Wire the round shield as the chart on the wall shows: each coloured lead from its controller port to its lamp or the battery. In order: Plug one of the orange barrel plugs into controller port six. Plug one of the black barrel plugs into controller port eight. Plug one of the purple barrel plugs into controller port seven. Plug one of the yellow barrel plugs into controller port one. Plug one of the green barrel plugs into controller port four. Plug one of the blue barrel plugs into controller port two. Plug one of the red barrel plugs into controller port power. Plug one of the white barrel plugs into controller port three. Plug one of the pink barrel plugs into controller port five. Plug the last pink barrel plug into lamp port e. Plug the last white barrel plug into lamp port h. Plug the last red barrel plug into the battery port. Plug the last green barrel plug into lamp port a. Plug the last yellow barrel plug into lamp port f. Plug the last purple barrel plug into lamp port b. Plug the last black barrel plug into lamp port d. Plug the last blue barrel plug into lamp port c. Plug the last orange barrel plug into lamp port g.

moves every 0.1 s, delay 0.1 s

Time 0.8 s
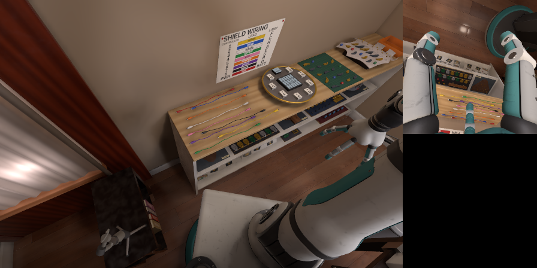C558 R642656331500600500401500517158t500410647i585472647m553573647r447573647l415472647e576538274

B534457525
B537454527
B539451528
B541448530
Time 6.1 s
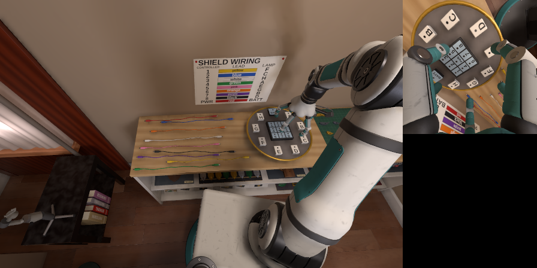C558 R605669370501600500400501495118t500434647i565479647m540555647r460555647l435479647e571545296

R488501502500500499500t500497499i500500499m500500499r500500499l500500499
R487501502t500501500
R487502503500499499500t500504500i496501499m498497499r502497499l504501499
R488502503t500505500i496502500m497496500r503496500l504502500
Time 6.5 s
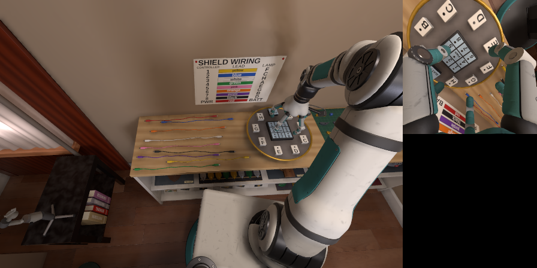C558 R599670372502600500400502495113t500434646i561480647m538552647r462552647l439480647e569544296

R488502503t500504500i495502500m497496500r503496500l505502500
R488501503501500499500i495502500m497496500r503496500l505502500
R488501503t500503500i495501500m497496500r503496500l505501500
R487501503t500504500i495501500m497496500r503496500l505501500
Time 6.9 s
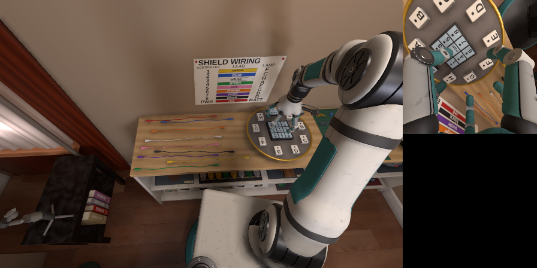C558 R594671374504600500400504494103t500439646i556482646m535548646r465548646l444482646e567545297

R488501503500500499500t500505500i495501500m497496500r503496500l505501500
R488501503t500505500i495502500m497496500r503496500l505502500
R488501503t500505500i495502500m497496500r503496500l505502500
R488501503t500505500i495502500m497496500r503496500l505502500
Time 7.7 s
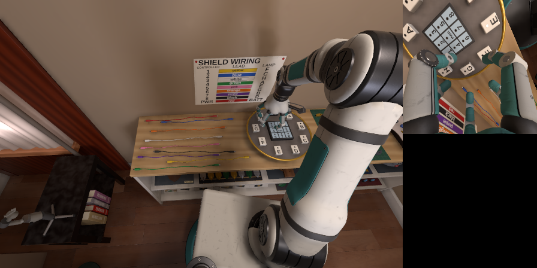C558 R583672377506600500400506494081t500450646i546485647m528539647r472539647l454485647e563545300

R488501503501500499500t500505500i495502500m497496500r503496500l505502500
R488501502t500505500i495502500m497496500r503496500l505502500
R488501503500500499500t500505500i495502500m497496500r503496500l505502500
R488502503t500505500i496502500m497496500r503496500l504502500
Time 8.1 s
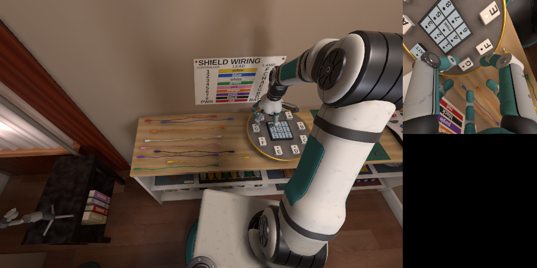C558 R578673379507600501400507494070t500456646i540487647m525535647r475535647l460487647e560546301

R488502503t500504500i495502500m497496500r503496500l505502500
R488501503500499499500t500504500m497496500r503496500l504501500
R488501503t500504500i495501500m497496500r503496500l505501500
R488501502t500504500i496501500m497496500r503496500l504501500
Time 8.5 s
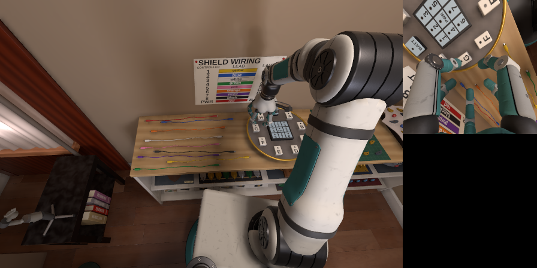C558 R572674381509600500401509493059t500462646i535489647m522530647r478530647l465489647e558546302

R488501502501500500500t500504500i495501500m497496500r503496500l505502500
R488501503501500499500t500504500i495502500m497496500r503496500l505502500
R488502503t500504500i495502500m497496500r503496500l505502500
R488502503t500504500i495502500m497496500r503496500l504501500
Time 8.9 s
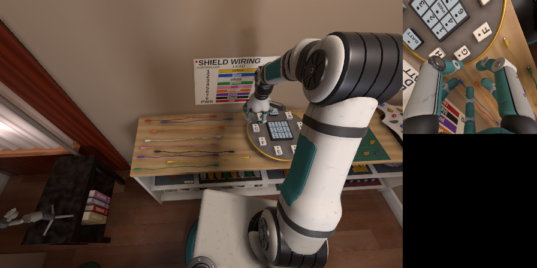C558 R567675382510600501401510493048t500467646i530490647m518525647r482525647l470490647e556547304

R488502503500500499500t500504500i495501500m497496500r503496500l505501500
R487502504t500504500i496501500m497496500r503496500l504501500
R484504504t500504500i495501500m497496500r503496500l505502500
R478508506500500499500t500504500i496502500m497496500r503496500l504502500
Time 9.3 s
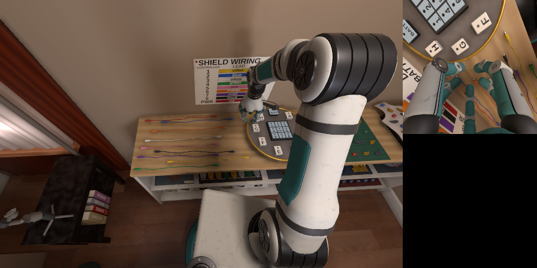C558 R561676384511599501401511493037t500472646i524492647m515521647r485521647l476492647e553548305

R472514508500500498500t500504500i497501500
R464522511501499497500t500504500
R458529512501499497500t500503499i495502498m497496498r503496498l505501498
R456532512500499497500t500507497i489504495m493490495r507490495l512503495
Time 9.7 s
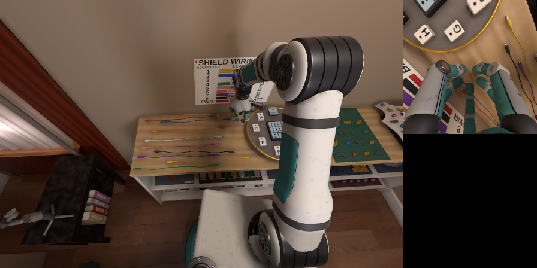C558 R549683388514599501401514493028t500477646i521493647m512517647r488517647l479494647e547553311

R457533512500500497500t500501500i501500500m501500500r499500500l500499500
R462536511501500497500t500502500i498501499m499498499r501498499l502501499
R469536509501499497500t500498502i506498503m504505503r496505503l494498503
R483522505
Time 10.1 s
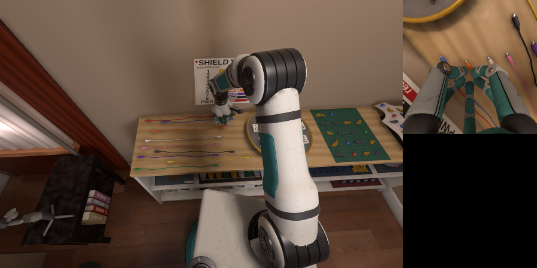C558 R531698394520598501402520492020t500480645i517495645m510513645r490513645l484494645e536566321

R495506501501500500500
hold
R501499498l499500500
R502502499m500501500r500501500
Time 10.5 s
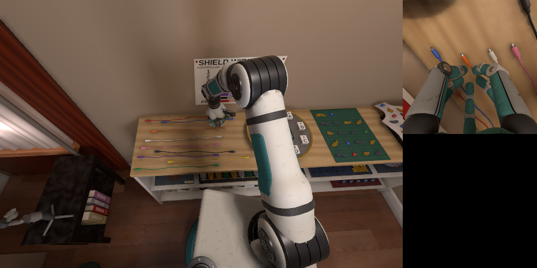C558 R526704395521598502403521492025t500479647i520494647m512516647r488516647l481493647e533571324

R509515500
R516528500500501501500
R513528500
R506519500
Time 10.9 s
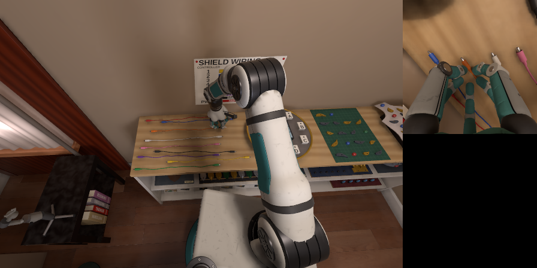C558 R529711396521598501402521492026t500479647i520494647m512517647r488517647l480493647e534575327

R505508499
R508501499i498500500m499498500r501498500l502501500
R508501498t500501499i496501498m498497498r502497498l503501498
R506502499t500502499i493502497m496494497r504494497l506502497
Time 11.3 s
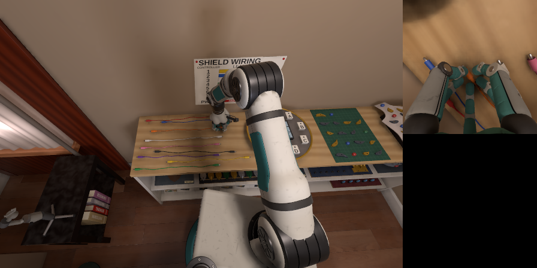C558 R532715396520598502402521493024t500481645i520494647m512517647r488517647l480493647e535578329

R504501499t500503499i493502497m496494497r504494497l506502497
R504501499m497496498r503496498
Rl503501499
hold
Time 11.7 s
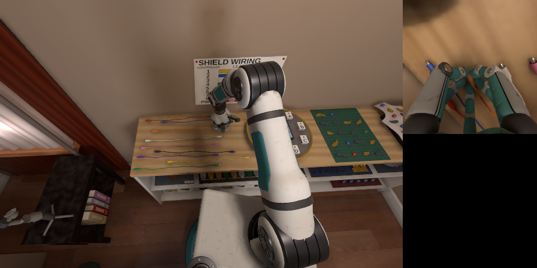C558 R533716396520598502402520493016t500484644i513496644m509512645r491513645l486495644e536578329

hold
R502499498i499501499m498497498r502497498
R502496498
R502489498
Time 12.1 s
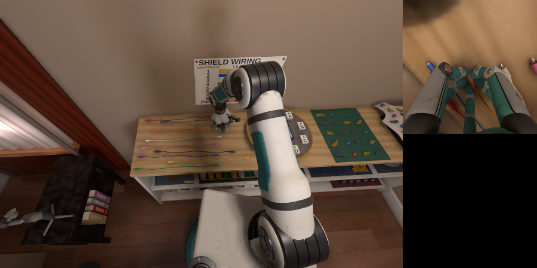C558 R534716396520598501402520493016t500484644i512496644m509512645r491513645l487496644e536577329

R502480499t500503499i498500499r503497498l502501499
R501470499i497501499m497496498r503496498l503501499
R500466498t500503499i496501498m496496498r504495498l505502498
R500477499t500503499i495502497m496495497r504494497l506502497
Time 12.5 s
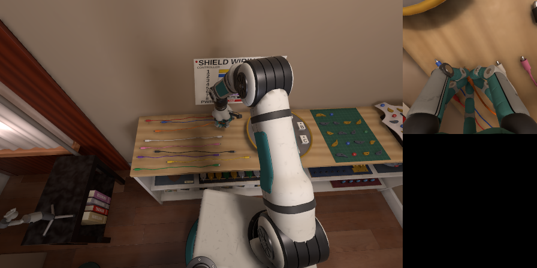C558 R534706396520598502402520493012t500485644i511496643m508510644r492511644l488496644e537572326

R501492499t500504498i494503496m495494496r505494496l507502496
Rt500505498i493503496m495493496r506493495l507503496
Rt500506497i492503495m494493495r506492494l508503495
Ri491504494m493492494r507492493l509504494
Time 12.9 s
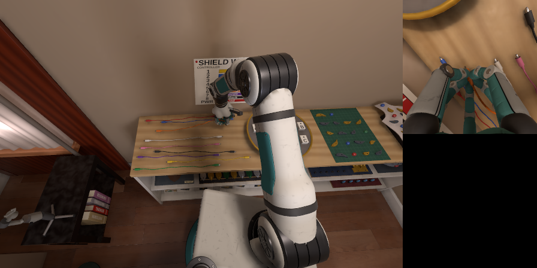C558 R534703396520598501402520493010t500486644i511496643m508509644r492510644l489496643e537569324

R501498499t500507496i490504493m493492493r507491493l510504493
R514490498501502504500i489504493m492491493r508490493l511505493
R535478497503504511500t500508495i488505492m492490492r508490492l512505492
R550470496504506516500i487505491m491489491r509489491l513505491
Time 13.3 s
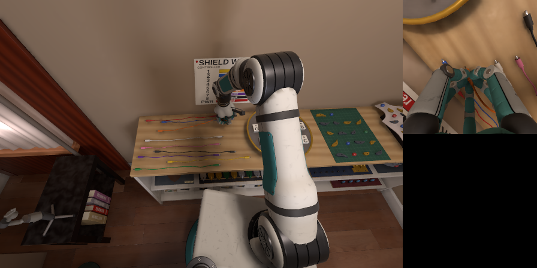C558 R538700395516599502401516495009t500487644i510496643m507509643r493509643l489496643e539567323

R554468496504507517500t500509494i486505490r510488490l514505490
R555473496503507517500t500510494i485505490m490488490r510487489l515506490
R557480496502506517500i484506489m489487489r511486489l516506489
R559487497502506517500t500510494i483506488m489486488r511486488l517506488
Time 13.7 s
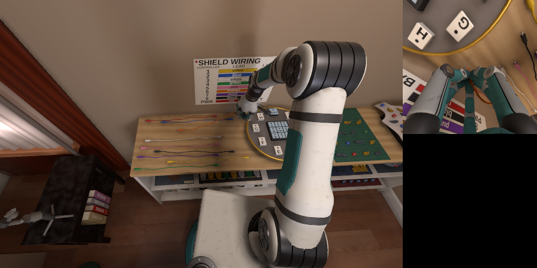C558 R560688394491599507401491505008t500487643i510496643m507509643r493509643l490496643e556557316

R560492497502507517500t500511493i482506487m488485487r512485487l518507487
R560495493502507518500m487485486r513484486l518507486
R559496488501506518500t500512492i481507485m487484485r513483485l519508485
R550497476501506518500t500513491i480507484r514483484l520508484
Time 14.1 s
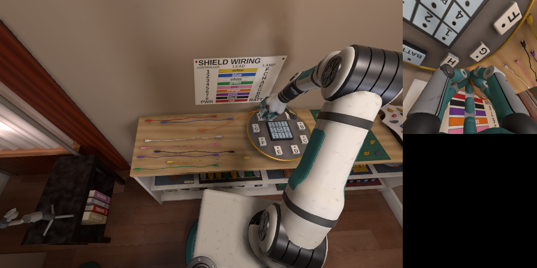C558 R585685392467594512407465514007t500488643i510496643m507508643r493509643l490496643e574559313

R537499460500506518500t500514491i479508484m486483484r514482483l521508483
R525506457500505515500i478508483m485482483r515481482l522508482
R516517465500503511500t500514491i477508482m485481482l523509482
R508518478500502507500t500515490i476508481m484480481r516480481l524509481
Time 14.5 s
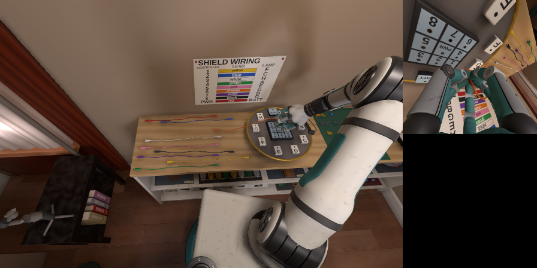C558 R599686378446583516420444521006t500488643i510497642m507508643r493509643l490496643e590562309

R503508491499501503500t500516489i476508480m484480480r517479479l524509479
hold
R499499499
hold
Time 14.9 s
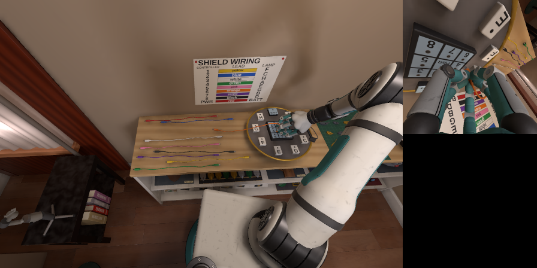C558 R600690374443580516423441522006t500488643i510497642m507508643r493508643l490496642e594565309

Ri475509479m483480479l525510479
hold
R500502499501500501500
R500508499502500501500
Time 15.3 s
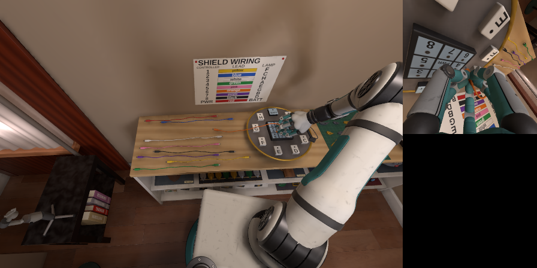C558 R600690374443580516423441522006t500488643i510497642m507508643r493508643l490496643e594565309

R501511498502500501500
R500510498
R500508499
R499507500
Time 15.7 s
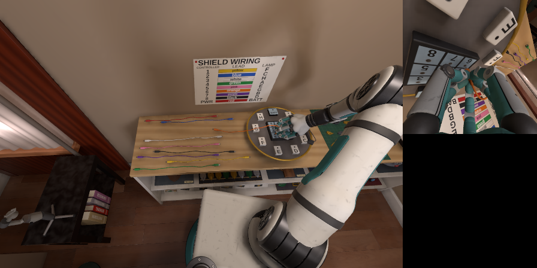C558 R600695374442579518423439521006t500488643i510497642m507508643r493508643l490496643e596567310

R499507500
R499508499t500514490r518479478
R499508499
R499508499
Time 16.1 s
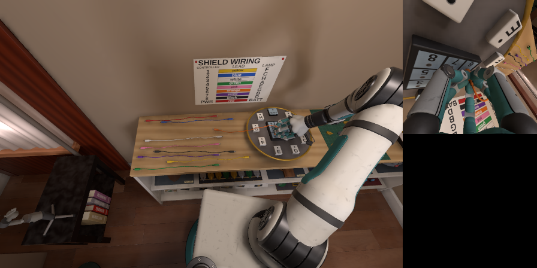C558 R601697374441579518424439521006t500490642i510497642m507509643r493509643l490497642e597569311

R499507499
hold
Rt500513492
hold
hold
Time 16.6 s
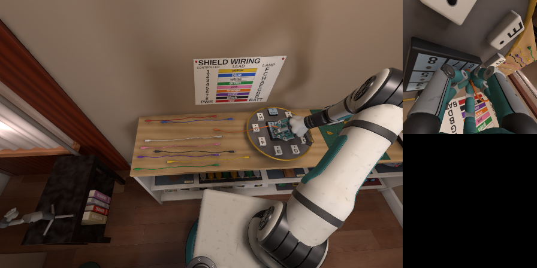C558 R601697374442579518424439521006t500490642i510498642m507509643r493509643l490497642e597570312

R499502499t500511493i478506483m485481482r516481481l522509482
R499499499t500506496i485504490m489487489r511487489l515506489
Rt500502499i495502497m496495497r504495497l505502497
Rt500500499i500501500m500501500r500501500l500501500
Rt500500499l500500499
Rt500500499i500500499m500500499r500500499l500500499
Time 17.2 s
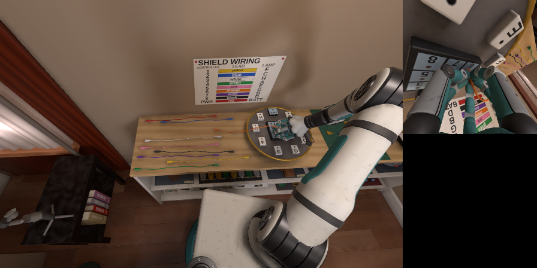C558 R600697374442579518423439521009t500488643i511497643m507510644r492510644l489496643e597569311

Rt500499500i501500499m500500499r500500499l500500499
R500497499
R504483498t500497501i503499500m502502500r499502500l498499500
R508467497500500499500t500498500i501499500m501501499r500501499l499499499
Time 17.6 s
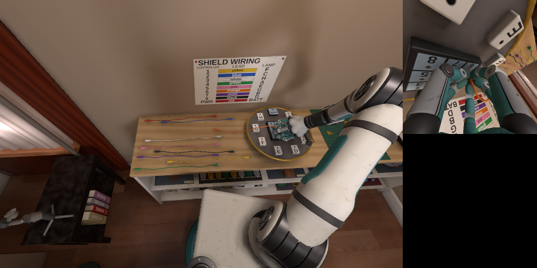C558 R600697374442579518423439521012t500487642i512497642m508511643r491512644l488496643e597569311

R510456496498500492500t500494501i506498502m504505501r497505501l494498501
R506454495495500483500t500495502i505498503m503505502r497505502l494498502
R488463494494499476500t500493503i508497503m504506503r496506503l492498503
R467477492494497474500t500496503l495498503
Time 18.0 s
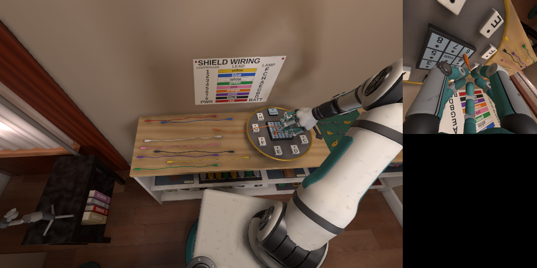C558 R604681373452586515417450523021t500482643i516495644m511515644r489515644l484495643e589557303

R451490490496496479500t500497502i504498502m501502502
R444498488498495485500t500499501i501499501r499500501
R443502486498495488500t500502499i497501499m499498499r501498499l502501499
R443503486498494489500t500506498i492503497m495494497r505493497l507503497
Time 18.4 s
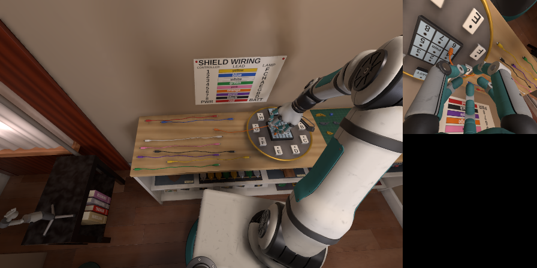C558 R587676369481598508404480520029t500478646i522493646m514519646r487519646l479493646e570544295

R443505486499494490500t500499500i501500500m500499500r500501500l499500500
R444509486499494490500t500502499i497501498m497496498r502497498l504501498
R448520487498495490500t500498502i503499502m502502502r498502502l498499502
R454531489498495490500t500502499i498501499m499499499r501498499l502500499
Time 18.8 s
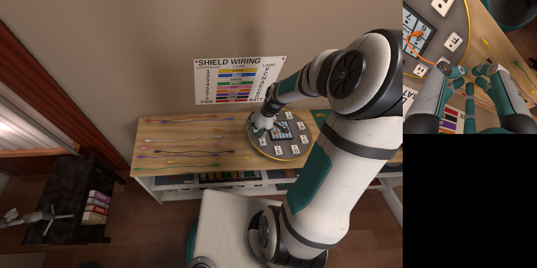C558 R563678363497600505401496512024t500479645i519494645m511515645r489516645l481494645e557540292

R458537490498495490500t500505498i493502497m496495497r504494497l507502497
R460538490498495490500t500499500i501499501m501502501r499501501l498499501
R464540490498495490500t500497502m502503502l497499502
R470538492498495492500
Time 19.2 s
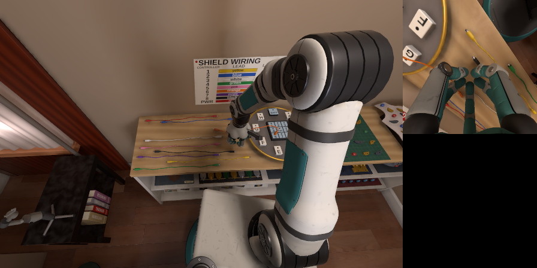C558 R544694358513599502401513504017t500483644i515495644m509513644r491513644l485495644e545546302

R483524494499497495500
R495507497
hold
hold
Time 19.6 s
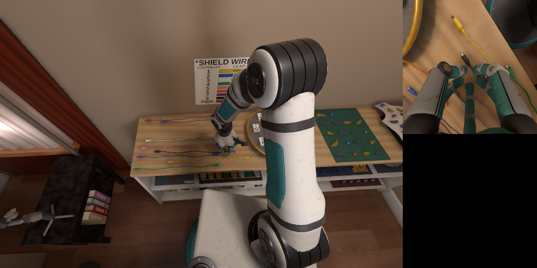C558 R536704356522598501402522499026t500479647i520493646m512517646r488517646l480494646e536553309

R510515500500501501500
R517529500
R513529499
R506519499500500500500
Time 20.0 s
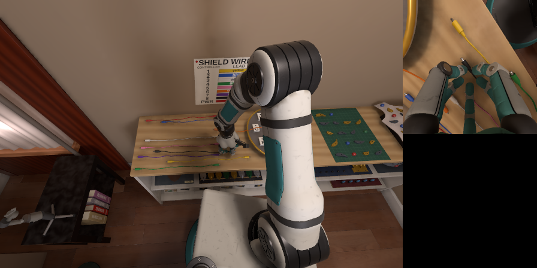C558 R539711356521598500402521500026t500479647i520493646m512517646r488517646l480493646e537557314

R505508499
R508502499i499501500m499499500r501499500l501500500
R508502499t500499500
R506501499t500501500i494502498m497495498r504495498l505502498
